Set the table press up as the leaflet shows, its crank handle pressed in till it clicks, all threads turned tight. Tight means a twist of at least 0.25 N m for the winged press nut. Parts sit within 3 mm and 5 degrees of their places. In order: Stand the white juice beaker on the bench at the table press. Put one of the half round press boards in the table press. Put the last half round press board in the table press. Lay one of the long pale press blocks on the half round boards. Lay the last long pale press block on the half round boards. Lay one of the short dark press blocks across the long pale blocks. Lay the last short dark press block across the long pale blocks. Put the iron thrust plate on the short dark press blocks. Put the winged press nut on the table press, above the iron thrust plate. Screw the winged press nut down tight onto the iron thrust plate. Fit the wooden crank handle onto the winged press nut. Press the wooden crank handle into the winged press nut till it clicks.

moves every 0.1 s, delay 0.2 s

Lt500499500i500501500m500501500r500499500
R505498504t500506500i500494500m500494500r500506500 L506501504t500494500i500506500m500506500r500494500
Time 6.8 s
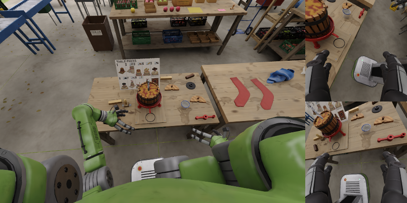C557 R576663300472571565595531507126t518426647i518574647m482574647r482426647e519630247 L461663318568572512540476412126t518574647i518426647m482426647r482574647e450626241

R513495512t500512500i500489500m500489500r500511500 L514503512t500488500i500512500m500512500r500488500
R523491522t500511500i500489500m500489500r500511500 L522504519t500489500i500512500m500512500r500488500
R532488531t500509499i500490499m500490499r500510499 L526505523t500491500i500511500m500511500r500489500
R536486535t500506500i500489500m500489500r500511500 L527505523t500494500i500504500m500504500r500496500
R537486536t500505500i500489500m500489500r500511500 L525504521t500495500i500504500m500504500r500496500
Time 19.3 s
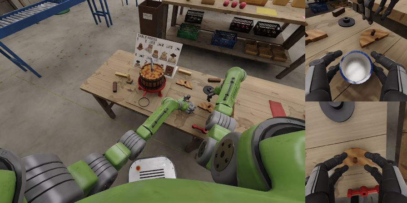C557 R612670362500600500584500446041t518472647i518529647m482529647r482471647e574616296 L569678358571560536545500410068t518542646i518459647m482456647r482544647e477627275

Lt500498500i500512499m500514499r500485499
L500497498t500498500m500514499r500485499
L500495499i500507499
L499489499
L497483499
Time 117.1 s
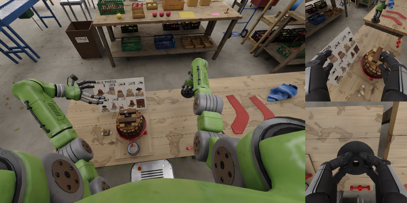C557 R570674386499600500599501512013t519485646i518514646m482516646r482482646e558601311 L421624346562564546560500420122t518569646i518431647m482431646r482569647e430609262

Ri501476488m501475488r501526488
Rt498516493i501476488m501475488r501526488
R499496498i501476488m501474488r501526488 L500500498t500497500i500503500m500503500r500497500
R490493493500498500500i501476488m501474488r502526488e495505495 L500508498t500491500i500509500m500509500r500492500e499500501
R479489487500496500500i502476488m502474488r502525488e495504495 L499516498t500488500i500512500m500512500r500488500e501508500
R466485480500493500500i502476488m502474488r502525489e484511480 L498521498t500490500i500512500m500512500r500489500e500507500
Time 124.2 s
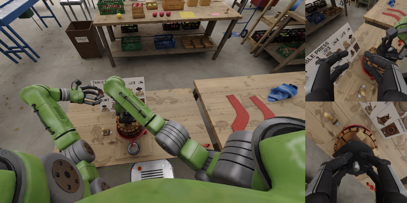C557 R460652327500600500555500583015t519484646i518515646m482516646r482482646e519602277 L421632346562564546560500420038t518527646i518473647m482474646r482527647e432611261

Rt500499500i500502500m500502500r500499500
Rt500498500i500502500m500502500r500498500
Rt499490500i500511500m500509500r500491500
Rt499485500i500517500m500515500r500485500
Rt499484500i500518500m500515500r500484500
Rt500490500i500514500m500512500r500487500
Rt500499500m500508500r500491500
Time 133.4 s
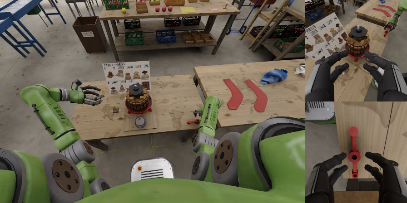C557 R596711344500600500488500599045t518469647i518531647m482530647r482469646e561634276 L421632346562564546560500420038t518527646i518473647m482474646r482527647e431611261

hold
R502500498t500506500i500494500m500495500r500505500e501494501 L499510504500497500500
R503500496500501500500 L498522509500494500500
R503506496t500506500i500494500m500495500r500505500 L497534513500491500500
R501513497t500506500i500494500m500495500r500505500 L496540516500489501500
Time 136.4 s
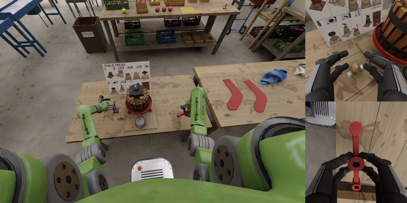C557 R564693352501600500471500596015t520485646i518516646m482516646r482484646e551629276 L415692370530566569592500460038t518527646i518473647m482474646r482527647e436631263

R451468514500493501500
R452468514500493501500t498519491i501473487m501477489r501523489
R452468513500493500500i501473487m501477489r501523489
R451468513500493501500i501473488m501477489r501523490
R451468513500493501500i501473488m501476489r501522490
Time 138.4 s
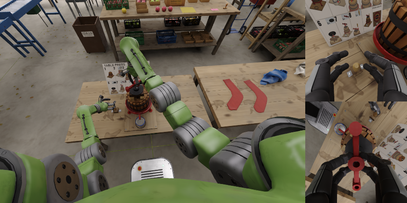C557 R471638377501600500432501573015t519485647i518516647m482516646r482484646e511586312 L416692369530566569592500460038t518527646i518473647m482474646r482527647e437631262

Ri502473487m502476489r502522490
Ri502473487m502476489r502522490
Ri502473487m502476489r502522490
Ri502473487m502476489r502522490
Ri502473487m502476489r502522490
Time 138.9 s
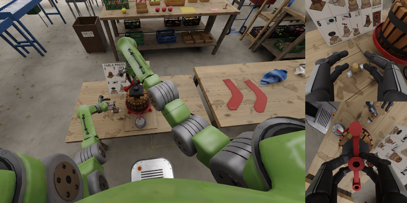C557 R470639378500600500431500573015t519485647i518516647m482516646r482484646e510586312 L415692369531566569592500460038t518527646i518473647m482474646r482527647e436631262

Ri502473487m502476489r502522490
Ri502473487m502476489r502522490
R503497498i502473487m502476489r502522490
R503497497i502473487m502476489r502522490
R503497497i502473487m502476489r502522490
Ri502473487m502476489r502522490
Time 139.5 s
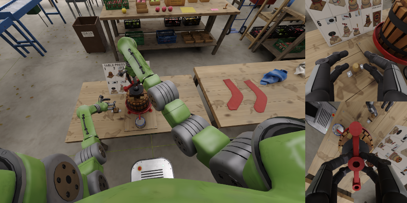C557 R470639378500600500431500573015t519485647i518516647m482516646r482484646e511587312 L416692369531566569592500460038t518527646i518473647m482474646r482527647e436631262

Ri502473487m502476489r502522490
Ri502473487m502476489r502522490
R501498498i502473487m502476489r502522490
R501502498500499500500i502473487m502476489r502522490
R501506497i502473487m502476489r502522490
R502507497i502473487m502476489r502522490
R502506498i502473487m502476489r502522490
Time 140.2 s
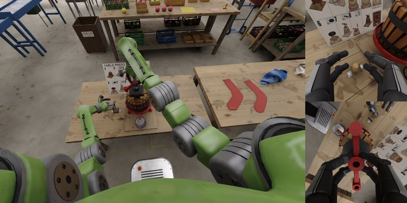C557 R470640377500600500431500572015t519485647i518516647m482516646r482484646e511588312 L416692369531566569592500460038t518527646i518473647m482474646r482527647e436631262

R502504499i502473487m502476489r502522490
R502503498i502473487m502476489r502522490
R502502498t498518492i502473487m502476489r502522490
R502501497i502473487m502476489r502522490
Ri502473487m502476489r503522490
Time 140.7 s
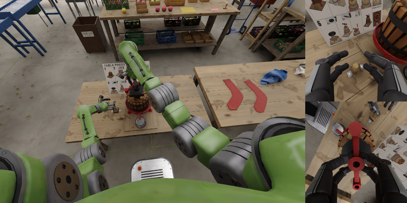C557 R470643377500600500431500572015t519485646i518516647m482516646r482484646e511589311 L416692369531566569592500460038t518527646i518473647m482474646r482527647e436631262

R501501498500504500500i503473487m503475488r503522490
R501501498500520500500i503473487m503476488r503522490
R501501497500537500500i503473487m503476488r503522490e500496500
R501501497500546500500i503474487m503476489r503522490
R501501498500548499500i503473487m503475488r503522490
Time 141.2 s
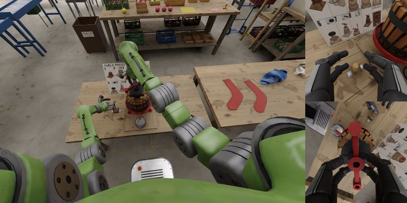C557 R470643378499600500445500583015t519485646i518516646m482516646r482484646e511588312 L415692370531566569592500460038t518527646i518473647m482474646r482527647e436631263

R501501498500548499500i503473487m503475488r503522490
R500501498500548500500i503473487m503475488r503522490e499500502 Le499499502
R500501498500547500500i503473487m503475488r503522490
R500501498500547500500i503474487m503475488r503522490e499501501 Le499498502
R500501498500547500500i503473487m503475488r503522490
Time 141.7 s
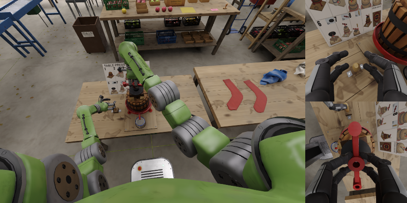C557 R470644378500600500525500597015t519485646i518516646m482516646r482484645e511586312 L415692370531566569592500460038t518527646i518473647m482474646r482527647e436630263

R500501498500544500500i503474487m503475488r503522490
R500499498500528500500i503473487m503475488r503522490
R500497498i503473487m503475488r503522490
R500495498i503473487m503475488r503522490
R500494498i503473487m503475488r503522490
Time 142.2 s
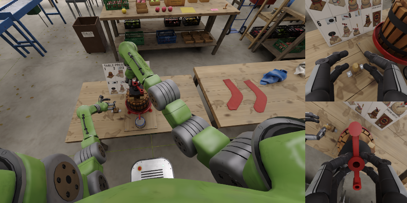C557 R470644378500600500579500561015t519485646i518516646m482516646r482484646e511584312 L415692370531566569592500460038t518527646i518473647m482474646r482527647e436630263

Ri503473487m503475488r503522490
Ri503473487m503475488r503522490
Ri503473487m503475488r503522490
Ri503473487m503475488r503522490
R500496498t499513495i502481492m502482493r502516494
R501497498t500504498i501494498m501495498r501505498
R501498498t500499500i500501500m500501500r500499500
Rt500499500i500501500m500501500r500499500
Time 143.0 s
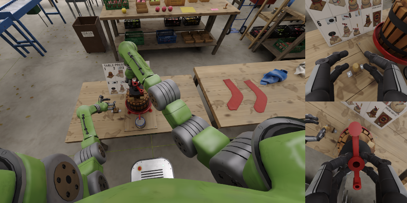C557 R470644377500600500579500561016t519485647i518516647m482517646r482484646e511584311 L415692369531566569592500460038t518527646i518473647m482474646r482527647e436630262

Rt500498500i500501500m500501500r500498500
R502499499t500498500i500501500m500501500r500498500
R502497499t499493500i500505500m500506500r500493500
R501488499502498500500t499488500i500512499m500513500r500486500
R500479500506496501500t500484500i500517499m500518500r500482500
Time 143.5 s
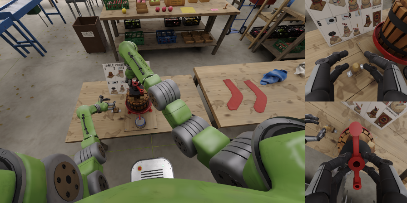C557 R470643378500600500579500561024t519480647i518521647m482521647r482480646e511584312 L416692370531566569592500460038t518527646i518473647m482474646r482527647e436630263

R498477502513490504500t500483500i500518500m500518500r500482501
R495481504520484507500t500483500i500517500m500517500r500482500
R493485507523481510500t500483500i500517500m500517500r500482500
R492487509523480511500t500487500i500513500
R491490512522481513500r500493500
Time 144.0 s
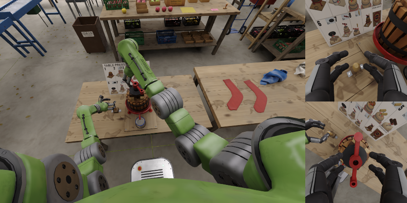C557 R467634381488596524566489575075t518454647i518545647m482546647r482454647e515592303 L416692370531566569592500460038t518527646i518473647m482474646r482527647e436630263

R489493514522481515500
R488496515521481516500
R489499513519481517500
R491506511516484515500e512516496 Le500504500
R494512508512488513500
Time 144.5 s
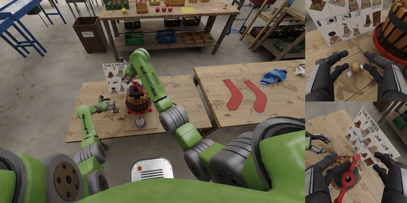C557 R460630388454576546543473586090t518447647i518553647m482553647r482447647e524609295 L415692370531566569592500460038t518527646i518473647m482474646r482527647e436630263

R498516504507493508500
R502516503
R504510511
R510504520
R521499527
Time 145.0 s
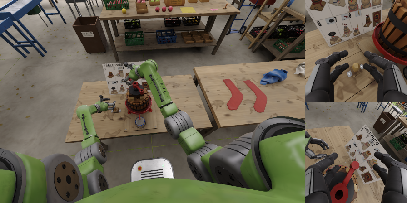C557 R458636393440564548536468588090t518447647i518553647m482553647r482447647e528613294 L415691370530566569592500460038t518527646i518473647m482474646r482527647e436631263

R534499527
R547499517
R554500502r500503500
R551501481r500503500
R542501464
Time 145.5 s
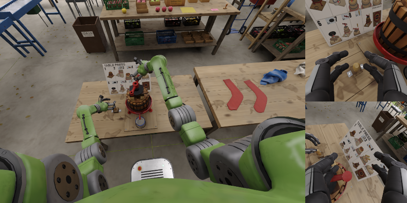C557 R476636402440564548537469587090t518447647i518553647m482553647r482446647e535612299 L416692370531566569592500460038t518527646i518473647m482474646r482527647e436631263

R523500452r500501500
R505501446
R483501449r500499500
R466500459
R452501476r500498500
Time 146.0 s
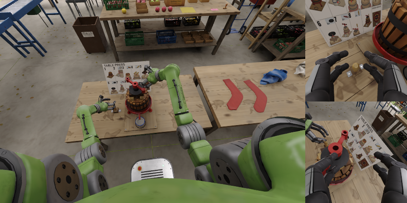C557 R484636381440564549537468587090t518447647i518553647m482553647r482449647e541620280 L415691370531566569592500460038t518527646i518473647m482474646r482527647e436631263

R448500495
R451500515r500497500
R461500532
R478499545
R497499551r500501500
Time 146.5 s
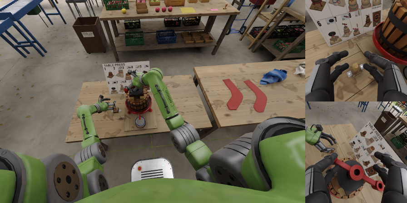C557 R461637382440564548536468588090t518447647i518553647m482553647r482446647e532617285 L415692370530566569592500460038t518527646i518473647m482474646r482527647e436631263

R519499549
R536499540
R550499522r500503500
R556499503
R553500482
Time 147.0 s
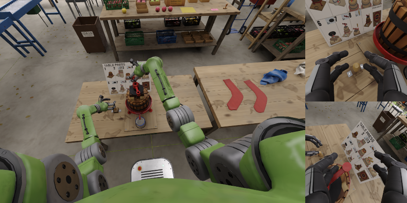C557 R470637402440564548536469588090t518447647i518553647m482553647r482445646e532610300 L416692370531566569592500460038t518527646i518473647m482474646r482527647e436631262

R542500465
R523500452
R505501446r500499500
R483501450
R466500459r500498500
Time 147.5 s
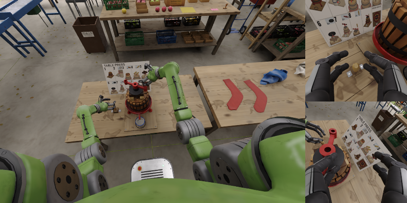C557 R486637386440564549537468587090t518447647i518553647m482553647r482449647e541618283 L415691370531566569592500460038t518527646i518473647m482474646r482527647e436631263

R453500476
R448501495r500498500
R450500516r500497500
R460500532r500499500
R478499545
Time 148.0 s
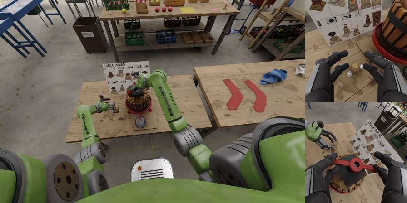C557 R464638378441564548536468588090t518447647i518553647m482553647r482447647e534618281 L415691370530566569592500460038t518527646i518473647m482474646r482527647e436631264

R497499551
R520498549
R537499540
R551499522r500502500
R556499503r500504501
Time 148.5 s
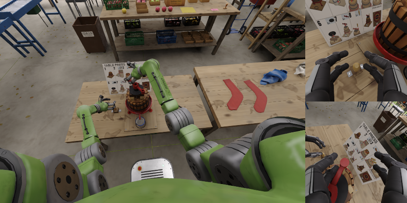C557 R465638400440564548536469588090t518447647i518553647m482553647r482445646e530610299 L416692370531566569592500460038t518527646i518473647m482474646r482527647e437631263

R552500482
R541500466r500502500
R523500452r500500499
R505501446
R483501449r500497500
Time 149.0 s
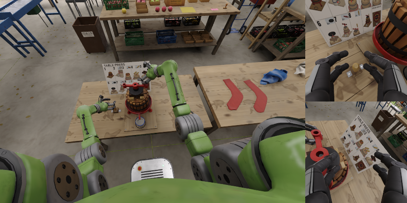C557 R486638391440564549537468587090t518447647i518553647m482553647r482449647e540616287 L415691370531566569592500460038t518527646i518473647m482474646r482527647e436631263

R466500459
R453501477
R448501495
R450501516
R459499531
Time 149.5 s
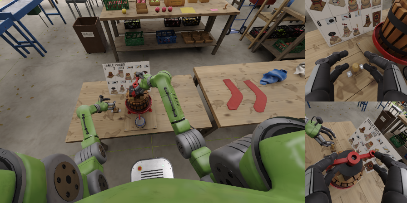C557 R469639376441564548537468587090t518447647i518553647m482553647r482447647e537619278 L415691370530566569592500460038t518527646i518473647m482474646r482527647e436631264

R476498538
R490498534
R499499520r500501500
R502498507
hold
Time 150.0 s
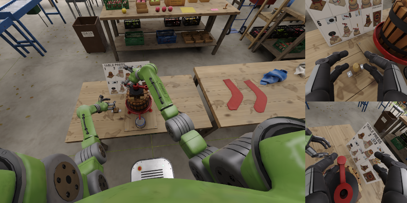C557 R457639390440564548536469588090t518447647i518553647m482553647r482446647e529612292 L416692370531566569592500460038t518527646i518473647m482474646r482527647e436631262

R502498498
R503499503 L501500499
R511500519 L501507500
R523500533 L502515500501500501500
R538501533 L503520501
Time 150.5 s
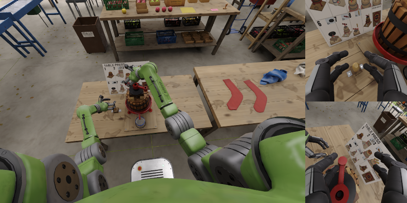C557 R459639394440564548536468588090t518447647i518553647m482553647r482444646e529612295 L415692370530566569592500460038t518527646i518473647m482474646r482527647e436631264

R548501521r500503500 L503520503
R552500501500500500500r500504500 L503518502
R550500483 L502515500
R539499466r500502500 L502510499
R525499456r500500501 L501505499500499500500
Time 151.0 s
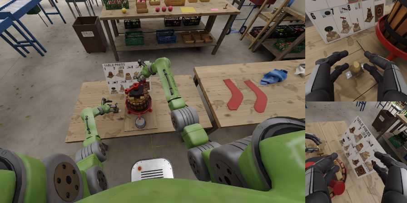C557 R480639400440564548537469588090t518447647i518553647m482553647r482448646e537612296 L416703370530565569591501460038t518527646i518473647m482474646r482527647e435633265

R507501450r500499500 L500503499
R491502450r500498500
R473501458
R461501469 L501499500
R456500485
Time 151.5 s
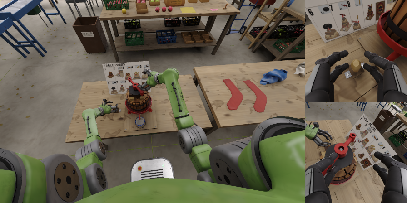C557 R482640379440564548537468587090t518447647i518553647m482553647r482448647e541618277 L416705371530565570592500460038t518527646i518473647m482474646r482527647e434633267

R458499498r500497500
R465499509r500498500
R473500514r500499500
R481499516
R487499516
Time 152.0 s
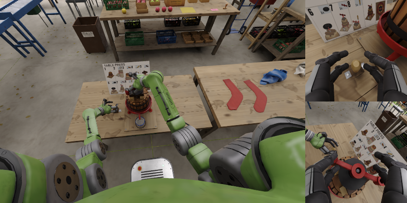C557 R463640378440565548536469588090t518447647i518553647m482553647r482446647e534617281 L416705371530565570592500460038t518527646i518473647m482474646r482527647e434633267

R492498515r500501500
R493498514
R495499513r500504501
R496499512r500507502
R497499511r500510502
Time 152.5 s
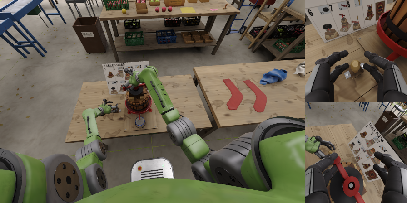C557 R458640385440565547535469588090t518447647i518553647m482553647r482440645e529614289 L416704372530565570592501460038t518527646i518473647m482474646r482527647e434633267

R497499509r500514503
Rr500518503
Rr500521504
Rr500524504
Rr500526504
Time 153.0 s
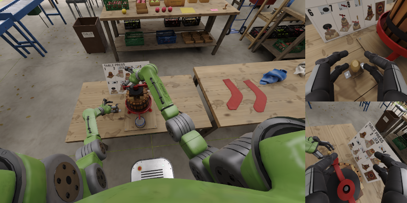C557 R458640388440566546534470589090t518447647i518553647m482553647r482435644e529613292 L416704372530565570592501460038t518527646i518473647m482474646r482527647e434633268

Rr500528504
Rr500530503
R497499505r500531503 L498501501
R497499505r500532503 L497502501
Rr500534502
Rr500535502
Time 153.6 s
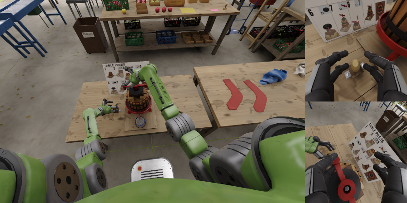C557 R458640388440566545534470589090t518447647i518553647m482553647r482438645e528613292 L416704372530565570592501460038t518527646i518473647m482474646r482527647e433633269

Rr500535501 L500501501
Rr500536501
R498499505r500537500 Lt500498500i500503500m500503500r500496500
R500498499r500538500 L500502502t500492500i500509500m500509500r500491500
R501498493r500538499 L501503502499500499500t500489500i500512500m500512500r500488500
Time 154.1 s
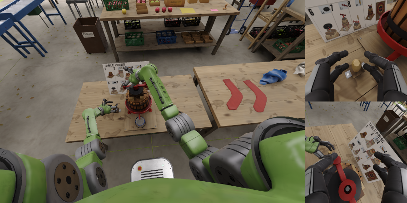C557 R457640388440566545534470589090t518447647i518553647m482553647r482441646e529613292 L415705372530565570592501460037t518526646i518473647m482474646r482527647e433633269

R504496489r500536498 Lt500489500i500512500m500512500r500488500
R506494489 Lt500499500i500503499m500503499r500497499
R507494494r500525497 Lt500500498i500504497m500506496r500492496
R505496498r500519498 Lt500501499
Rr500513498 Lt500499499m500507497
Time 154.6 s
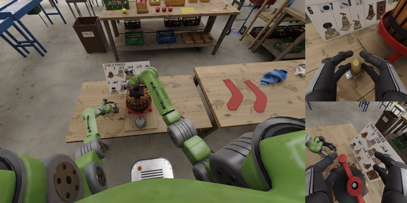C557 R459640382440565547536470588090t518447647i518553647m482553647r482462647e532615285 L416706372530566569592499460016t518517646i518485646m482481647r482519647e434632268

Rr500509499 Lm500507498
Rr500506499
R503495501r500503499
R504485500r500501500 L501497500
R509477498r500499500 L501495499
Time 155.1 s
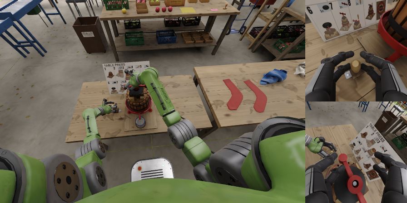C557 R459639382440565547536469588090t518447647i518553647m482553647r482461647e532615285 L416706372530566569592499460013t518516645i518487644m482481646r482518646e434632268

R525482492r500490500 L501490499
R542492485r500486500 L501485498
R551505481r500487500 L501477499
R553514481 L502472498500501501500
R552521482 L504465498500504501500
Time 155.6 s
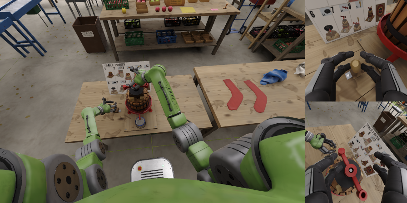C557 R473633377440564548537469588090t518447647i518553647m482553647r482451647e538616278 L416700371530566569592499460013t518516645i518487644m482481646r482518646e435632266

R550524484 L508459497500508500500
R546529485 L516454495500511499500
R543534485 L523453492500513500500
R539539486 L532456489500515500500
R534541487 L537458487500515500500
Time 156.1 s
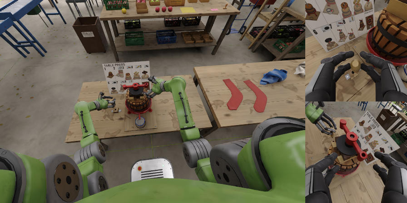C557 R497647370440564548536469588090t518447647i518553647m482553647r482447647e546622265 L422680370539566564586500448013t518516645i518487644m482481646r482518646e437628263

R526536490 L540461485500515499500
R518527493 L541463485500515499500
R509515496 L541464486500515499500
L541463486500515499500
L541463485500515499500
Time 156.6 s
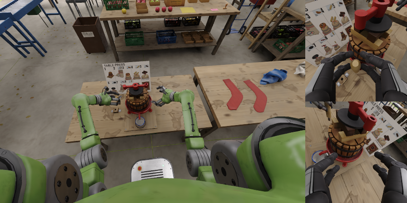C557 R508663366440564548536469588090t518447647i518553647m482553647r482447647e548626259 L441660363553566553570500429013t518516645i518487644m482481646r482518646e441624260

R500499499 L542463486500515499500
L543463491500515499500
L543462497500515499500
L542463506500516499500
L540464516500515500500
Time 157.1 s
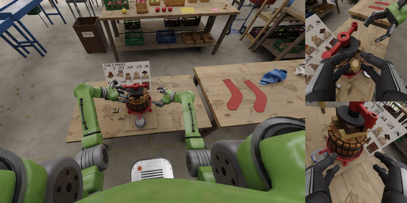C557 R509663366440564548537469588090t518447647i518553647m482553647r482447647e548626259 L463642358565566538551500414013t518516645i518487644m482481646r482518646e444617262

L537467526500515500500
L535470533500514500500
L533472537500514499500
L531474537500513499500
L527480531500511500500
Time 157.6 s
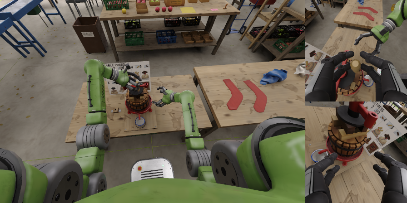C557 R509663366440564548537469588090t518447647i518553647m482553647r482447647e548626258 L481626371572566520527500404013t518516645i518487644m482481646r482518646e445605284

L521487523501508500500
L512497513501504500500
L504503504
L500504499
hold
